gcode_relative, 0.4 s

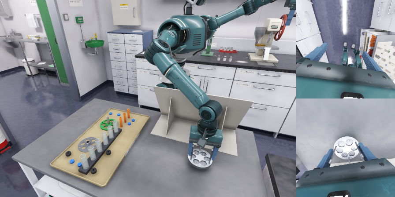R 419 -561 74, 0 -1 -100, -92 -40 0, 78. L 531 232 507, 0 0 -100, 0 -100 0, 110. Base. Camera 546 -1049 592, -55 68 -49, 78 63 -2

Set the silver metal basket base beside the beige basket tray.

T1 G91 G1 X0.4 Y0.5 Z88.9 A0.0 B0.0 C0.0 S68.2
